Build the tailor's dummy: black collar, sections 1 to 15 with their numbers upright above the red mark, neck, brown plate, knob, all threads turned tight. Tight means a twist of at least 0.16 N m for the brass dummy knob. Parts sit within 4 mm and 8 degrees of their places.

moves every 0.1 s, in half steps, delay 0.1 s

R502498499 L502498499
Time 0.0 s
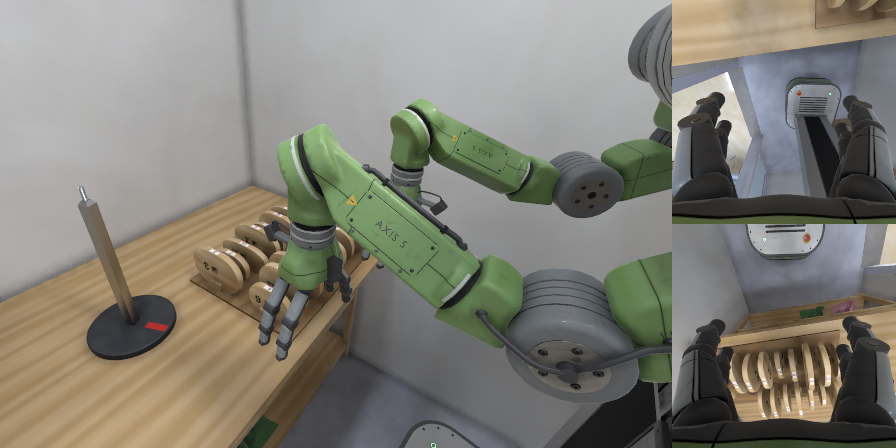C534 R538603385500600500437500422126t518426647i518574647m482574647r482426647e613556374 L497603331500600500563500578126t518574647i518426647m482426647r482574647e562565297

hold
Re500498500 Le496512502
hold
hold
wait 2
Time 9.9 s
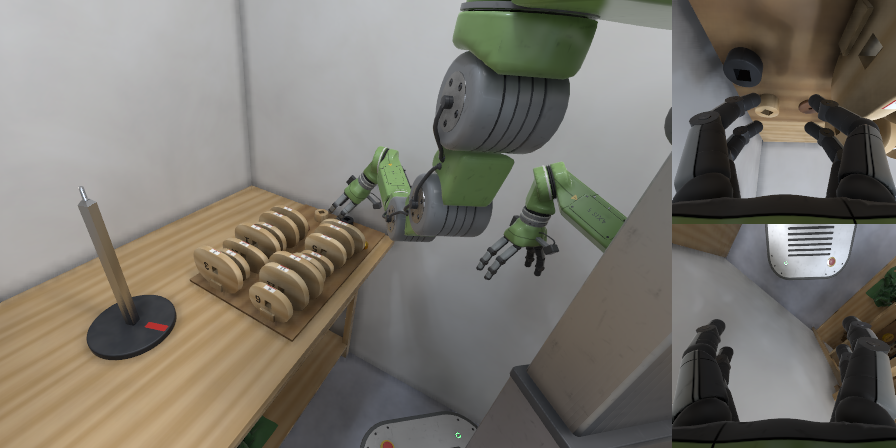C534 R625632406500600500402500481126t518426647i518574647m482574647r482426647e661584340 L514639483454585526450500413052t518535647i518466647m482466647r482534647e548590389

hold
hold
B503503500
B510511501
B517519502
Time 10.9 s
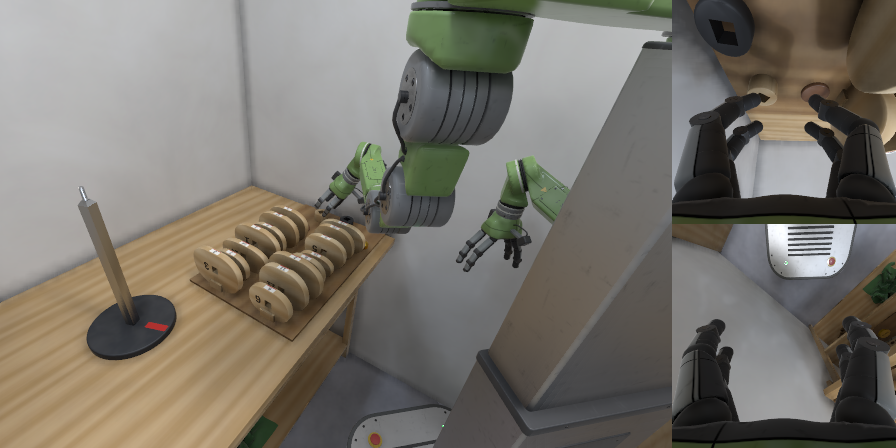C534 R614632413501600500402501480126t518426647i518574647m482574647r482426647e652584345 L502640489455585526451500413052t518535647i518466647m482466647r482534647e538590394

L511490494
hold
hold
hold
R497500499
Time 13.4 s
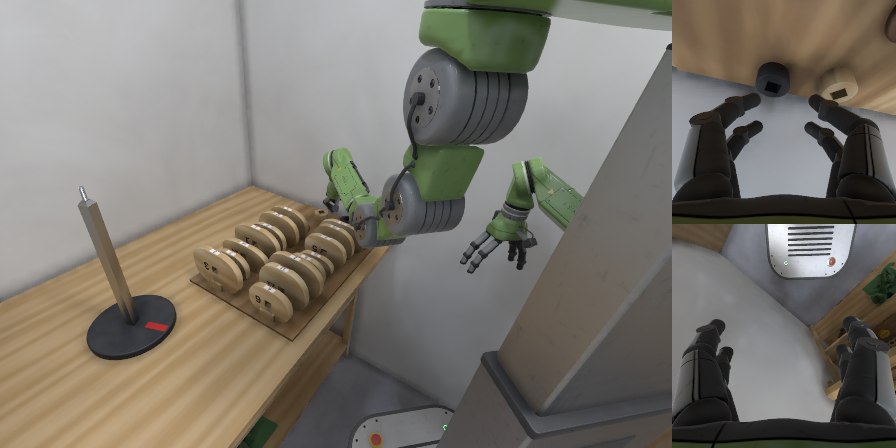C534 R616632412500600500402500481126t518426647i518574647m482574647r482426647e652584345 L517643494519585550406501534052t518535647i518466647m482466647r482534647e529592390

L513506507500550500500
L513504507500544500500
L511504503500534500500
L507500501500524500500
L504500498500514500500
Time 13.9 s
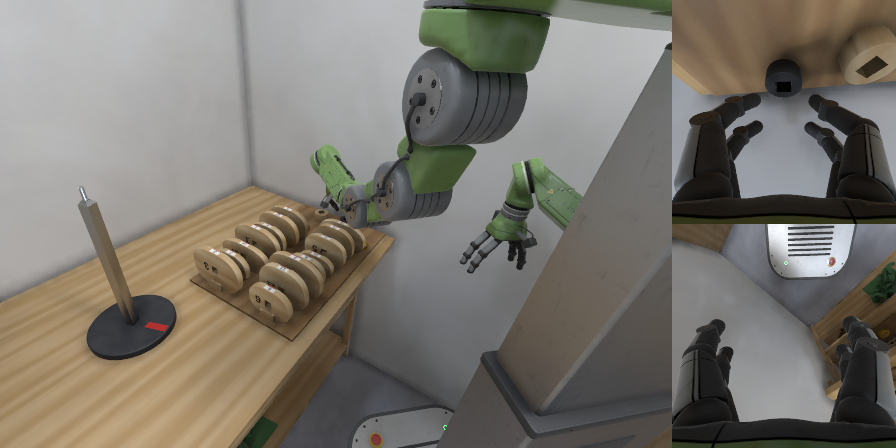C534 R616632412500600500402500481126t518426647i518574647m482574647r482426647e652584345 L521644495537585538428501569052t518535647i518466647m482466647r482534647e524587399

hold
L501500497
hold
hold
L500504500501502502500
L500508500501506502500
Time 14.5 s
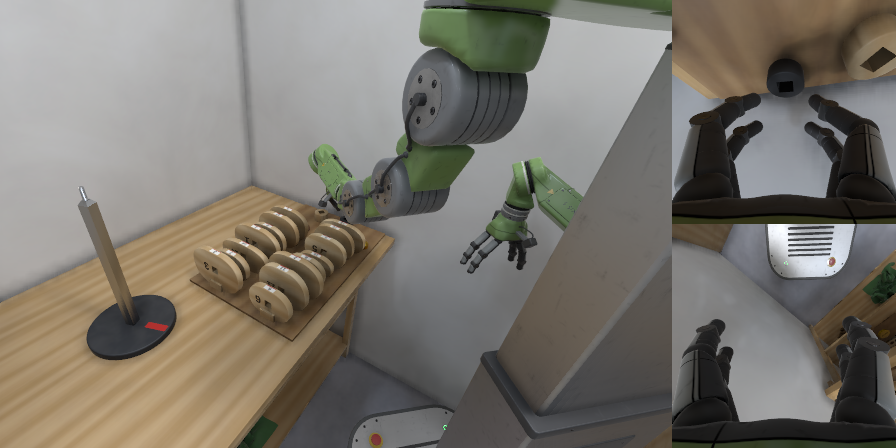C534 R616632412500600500402500481126t518426647i518574647m482574647r482426647e652584345 L521645495538585537430500572052t518535647i518466647m482466647r482534647e524586400

L501516497501510502500
L499524498500510500500
L501532497
L500532500
L501530497501500502500
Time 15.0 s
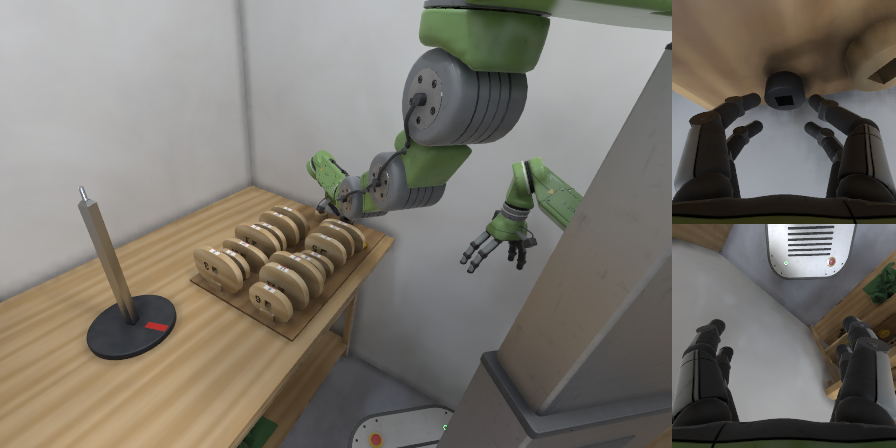C534 R616632412500600500402500481126t518426647i518574647m482574647r482426647e652584345 L521652495540585535434500575052t518535647i518466647m482466647r482534647e522585402

L501526497
L501518497
L501508497
L501502497
hold
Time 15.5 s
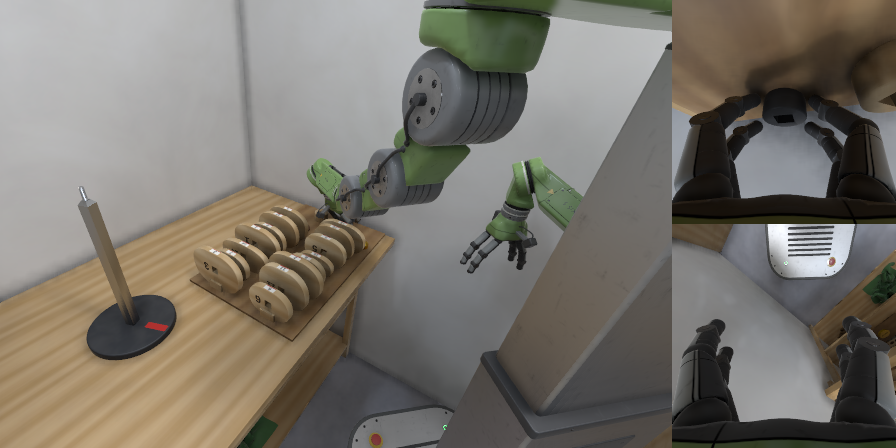C534 R616632412500600500402500481126t518426647i518574647m482574647r482426647e652584345 L521656495540585535434500575052t518535647i518466646m482466647r482534647e522585403

Li500499500
hold
Lt500497500i500502500m500503500r500497500
Lt500495500i500505500m500505500r500495500
Lt500495500m500505500r500495500
Lt500494500m500505500r500495500
Lt500494500i500505500m500505500r500495500
Lt500494500m500505500r500495500
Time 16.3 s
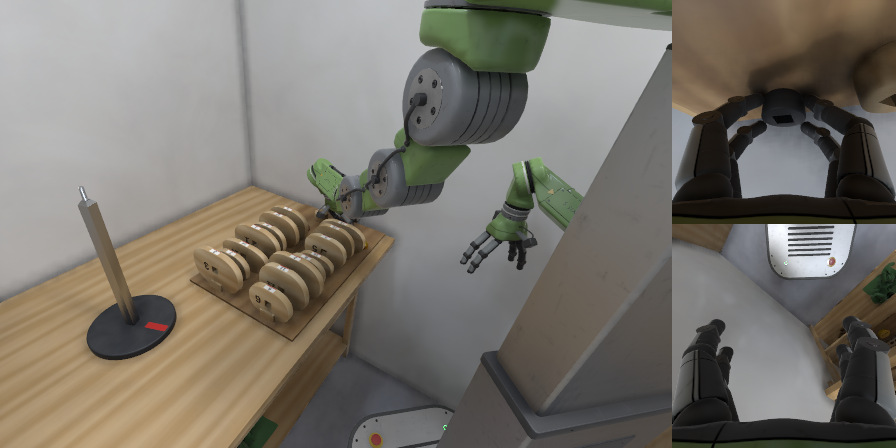C534 R616632412500600500402500481126t518426647i518574647m482574647r482426647e652584345 L521656495540585535434500575042t518528647i518470646m482472647r482528647e522585403

Lt500500499i500500501m500500499r500495500
Lt500494498i500507498m500507498r500494498
Lt500485495i500520494m500521493r500482494
Lt500477492i500531488m500532488r500471488
Lt500476491i500534487m500532487r500470488
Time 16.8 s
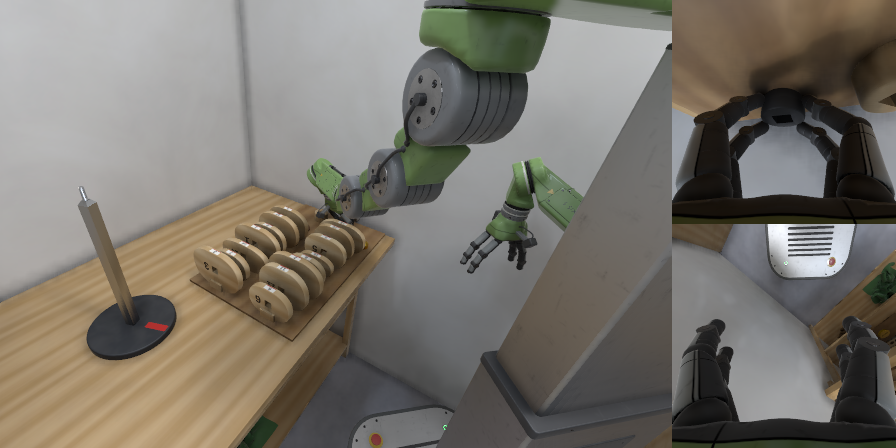C534 R616632412500600500402500481126t518426647i518574647m482574647r482426647e652584345 L521656495540585535434499575037t519526646i518472646m482477645r482521645e522585403

L501500497m500527490r500475490
L501492497t499476491
L501476497m500527489
L500456500500502500500t499479492i500529489m500523491r500478491
L499436498t499483494i500524492m500517494r500484494
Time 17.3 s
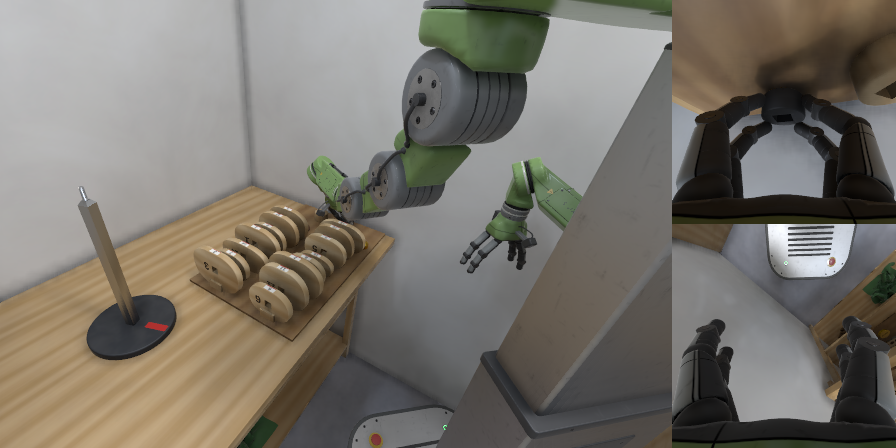C534 R616632412500600500402500481126t518426647i518574647m482574647r482426647e652584345 L521650495540585535435500576037t519526646i518472646m482478646r482521646e523585402

L497422495499498498500t499482494i500525492m500519493r500482493
L488416486500494500500t499479492i500528489m500522491r500479491
L477414474500490500500t499477491i500532487m500525489r500476489
L460414456502482499500t499476491i500533487m500527489r500475489
L444414444502474499500
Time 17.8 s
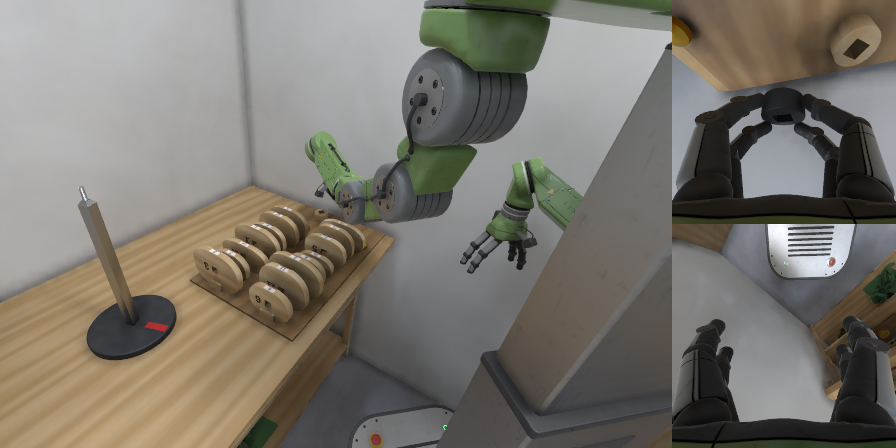C534 R616632412500600500402500481126t518426647i518574647m482574647r482426647e652584345 L514628488536585540427499568037t519525646i518472646m482478646r482521646e523586395

L436418435500470500500
L431418429500470500500
L430422427501468497500
L429424425501466497500e489498460
L426426424500466500500e486498467
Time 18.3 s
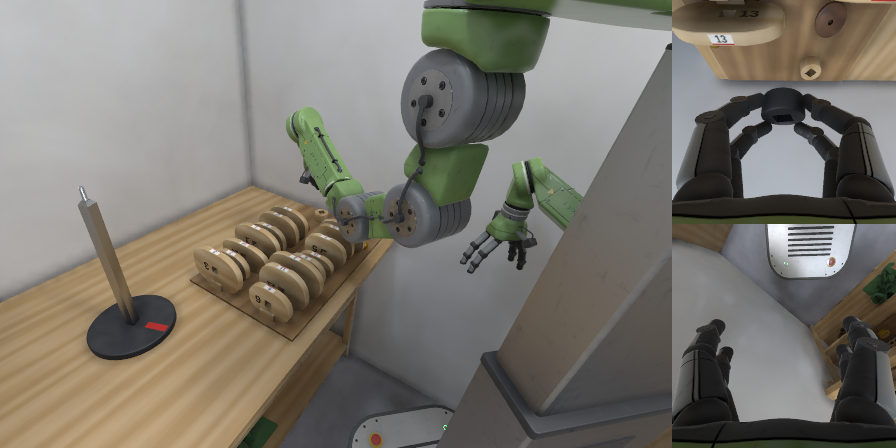C534 R616632412500600500402500481126t518426647i518574647m482574647r482426647e652584345 L497609471524584549411499546037t519525646i518472646m482478646r482521646e521587382

Re500502500 L423426423500466500500e487488468
L422430424500464500500
L420434425500464500500
L416438427500464500500
L413440429500464500500
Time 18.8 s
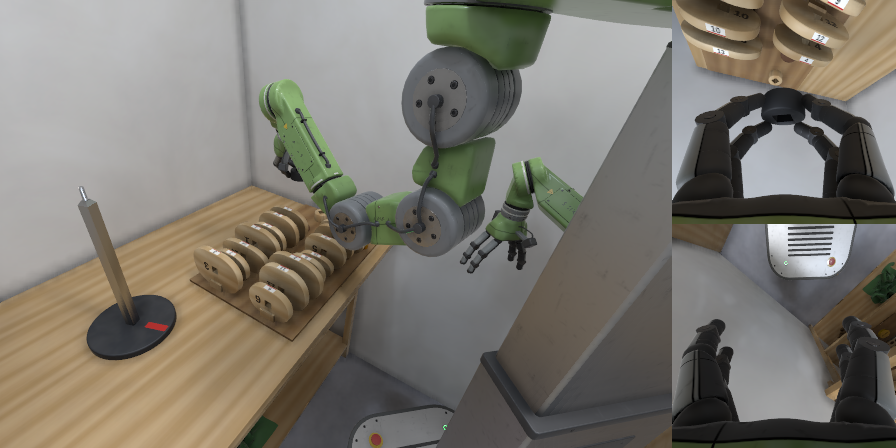C534 R616632412500600500402500481126t518426647i518574647m482574647r482426647e652584345 L475591451506584555401498514037t519525646i518472646m482478646r482521646e517583374

L408444429500464500500
L408446429501464502500
L411450426503464501500
L414454422501464502500
L415456417500462500500
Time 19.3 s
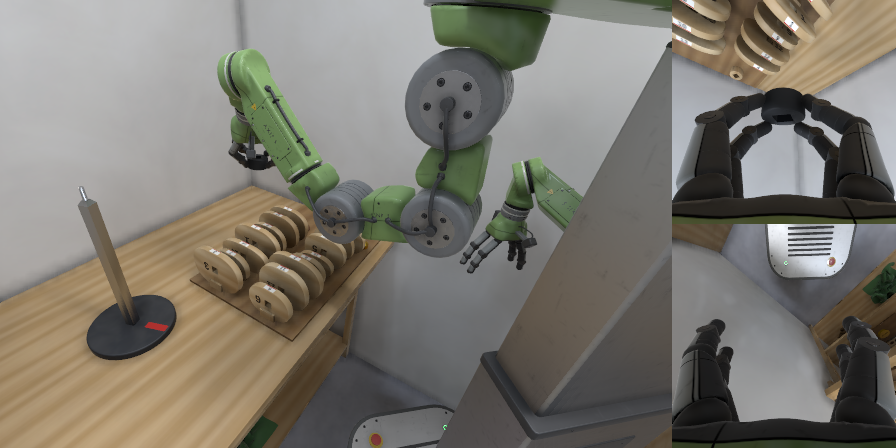C534 R616632412500600500402500481126t518426647i518574647m482574647r482426647e652584345 L450577431488583555402499481037t519525646i518472646m482478646r482521646e509575369

L419456412501460502500
L425462406501460502500
L429466404501460502500
L430468402501458502500
L428470403501456502500t499477491i501533486m501527488r501475489e468488474
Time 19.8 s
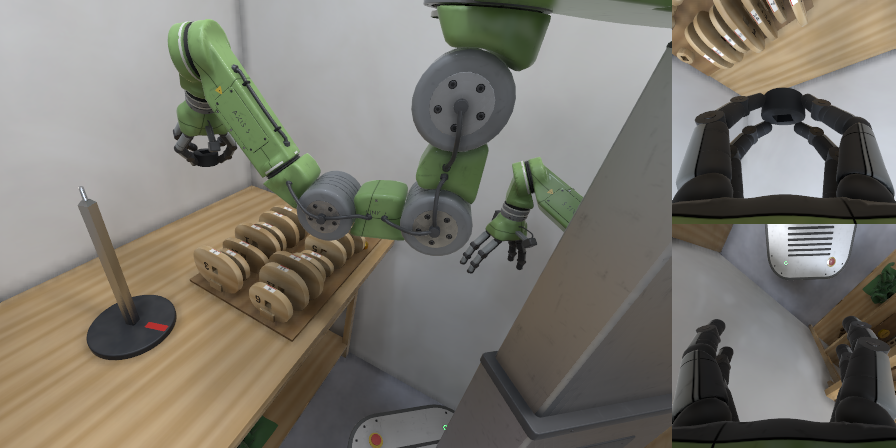C534 R616632412500600500402500481126t518426647i518574647m482574647r482426647e652584345 L427567403467582546418499443037t519525646i518472646m482478646r482521646e503569362

L426474404501456502500e462490477
L423480406501456502500
L417484408501458502500
L418488413501460502500
L425494422501462502500
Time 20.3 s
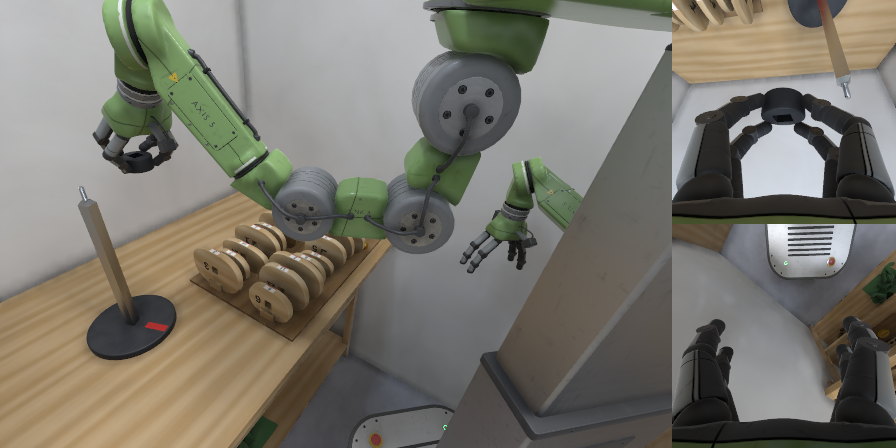C534 R616632412500600500402500481126t518426647i518574647m482574647r482426647e652585345 L407563380453582533443500418037t519525646i518472646m482478646r482521646e492565355

R503500501 L434500434501466502500
L453508453499476503500
L473512472499484503500
L489512488
L498506496
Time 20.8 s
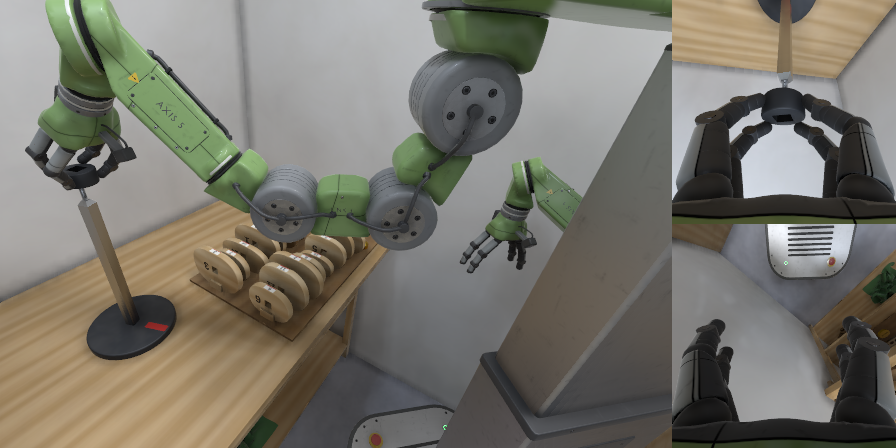C534 R616632412500600500402500481126t518426647i518574647m482574647r482426647e652585345 L395566368447581523460500408037t519525646i518472646m482478646r482521646e487565352

L503502501
hold
Li501533486m501527488r501475489
Li501533486m501527488r501475489
Li501533486m501527488r501475489
Li501533486m501527488r501475489
Li501533486m501527488r501475489
Li501533486m501527488r501475489
L504496500i501533486m501527488r501475489
Li501533486m501527488r501475489
L504498500i501534486m501527488r501475489
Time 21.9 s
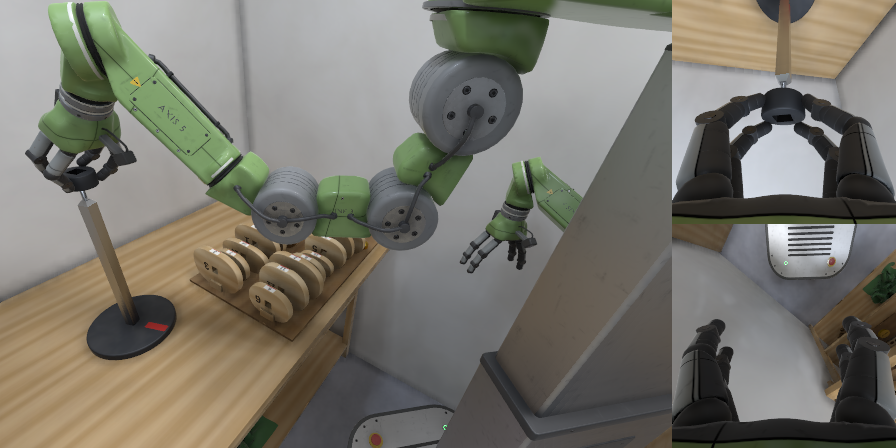C534 R616632412500600500402500481126t518426647i518574647m482574647r482426647e652585345 L395566369446581523460500408037t519525646i518472646m482478646r482521646e487565352

L504498500i501534486m501527488r501475489
Li501534486m501526489r501475489
Li501534486m501526489r501475489
L502500499i501534486m501526489r502475489
L502502499i501534486m502527489r502475489
L501508502i502534486m502527489r502475489
L501518502i502534486m502526489r502475489
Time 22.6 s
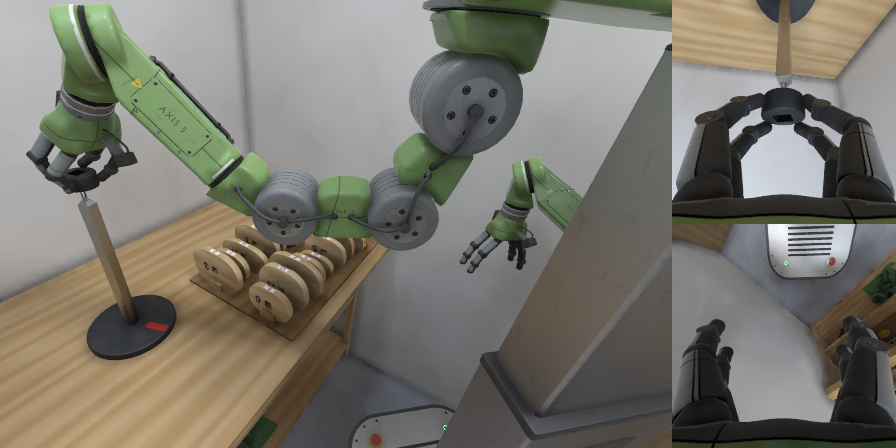C534 R616632412500600500402500481126t518426647i518574647m482574647r482426647e652585345 L395568369446581523460500408037t519525646i518472646m482478646r482521646e487566353

L501524502501500502500i502534486m502526489r502475489
L502524499i502534485m502526488r502475489
L502522499i502534485m502526488r502475489
L502520499i502534486m502526489r502475489
L503518501i502533486m502526489r502475489
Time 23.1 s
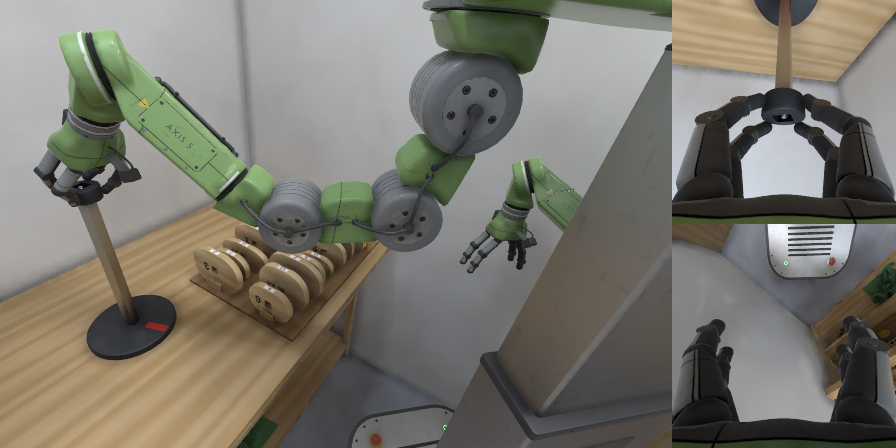C534 R616632412500600500402500481126t518426647i518574647m482574647r482426647e652585345 L394574369446581523460500408037t519526646i518472646m482478646r482521646e489571353

L504516500i502533486m502526489r502475489
L504522500i502533486m502526489r502475489
L504538498i502533486m502526489r502475489
L505562497i502533486m502526489r502475489
L508574498i502533486m502526489r502475489
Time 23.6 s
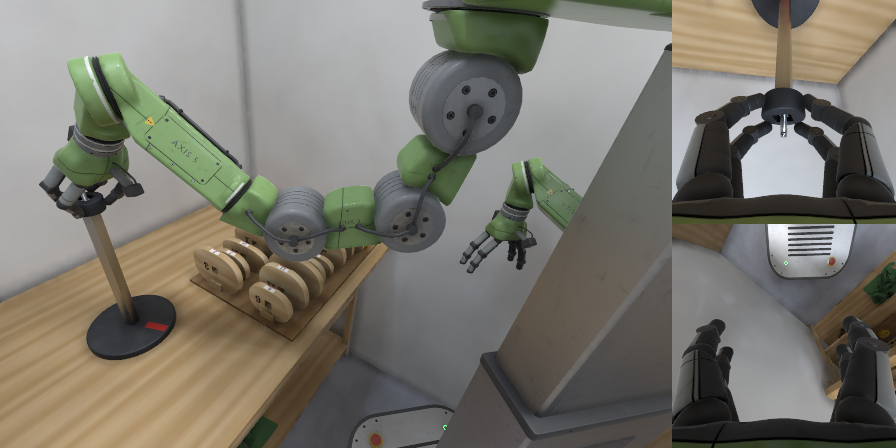C534 R616632412500600500402500481126t518426647i518574647m482574647r482426647e652585345 L394583369445580524460500408037t519526646i518473646m482478646r482521646e492575352

L508584498i502533486m502526489r502475489
L508592498i502533486m502526489r502475489
L508594498i502533486m502526489r502475489
L510596497i502533486m502526489r502475489
L510596497i502533486m502526489r502475489
